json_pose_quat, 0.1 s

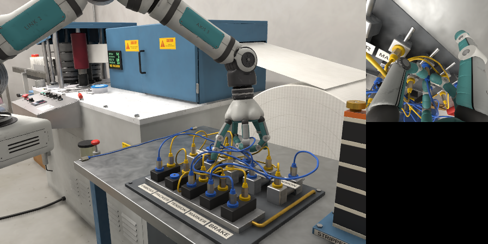R 500 -479 879, -11 -13 -99, -53 -83 17, 11, tips 0 -11 130, 89 -29 145, 10 9 132, -10 12 132, -89 -29 145. Base. Camera -289 -756 1189, 82 50 -26, 51 -86 -3
{"arm": {"position": [0.500, -0.479, 0.879], "rotation": [0.078, 0.957, -0.277, -0.034], "gripper": 0.011, "thumb": [0.000, -0.011, 0.130], "index": [0.089, -0.029, 0.145], "middle": [0.010, 0.009, 0.132], "ring": [-0.010, 0.012, 0.132], "little": [-0.089, -0.029, 0.145]}, "base": [0.000, 0.000, 0.000]}

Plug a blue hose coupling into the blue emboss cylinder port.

{"arm": {"position": [0.501, -0.478, 0.880], "rotation": [0.027, 0.960, -0.279, -0.007], "gripper": 0.000, "thumb": [0.000, -0.006, 0.126], "middle": [0.003, 0.005, 0.126], "ring": [-0.004, 0.006, 0.127], "little": [-0.090, -0.029, 0.145]}}
